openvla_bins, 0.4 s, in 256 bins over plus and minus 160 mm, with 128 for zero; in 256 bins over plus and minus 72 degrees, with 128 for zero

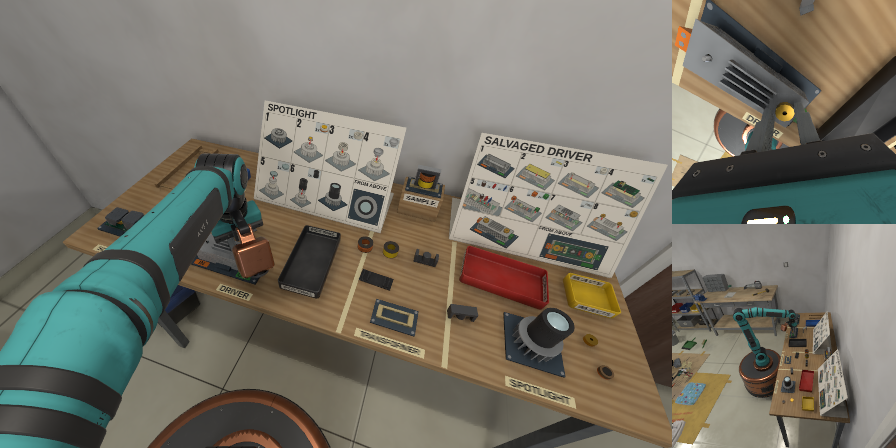R -230 59 761, -3 69 73, 85 -36 38, 30. Base. Camera 674, 2 -69 -73

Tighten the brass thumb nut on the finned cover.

128 130 130 130 70 67 68 128 128 128
